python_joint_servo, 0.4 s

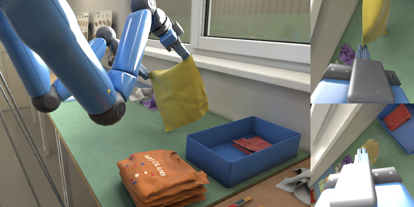R joints -30 28 120 -22 -104 51, 592 -12 1100, 74 1 -67, -38 -82 -42, 2. L joints 4 7 130 17 -96 -69, 550 184 993, 65 -25 -72, -75 -37 -55, 2. Torso joints 638. Base. Camera 41 -688 1209, 51 80 -32, 84 -54 0
right.servo_j([-0.527, 0.490, 2.100, -0.387, -1.811, 0.882])
right.gripper.move(0.002)
left.servo_j([0.074, 0.128, 2.265, 0.304, -1.671, -1.210])
left.gripper.move(0.002)
torso.move(0.638)
base.move(0.000, 0.000, 0.000)

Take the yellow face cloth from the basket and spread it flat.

right.servo_j([-0.509, 0.494, 2.078, -0.367, -1.802, 1.183])
right.gripper.move(0.000)
left.servo_j([0.043, 0.227, 2.245, 0.186, -1.735, -1.334])
left.gripper.move(0.000)
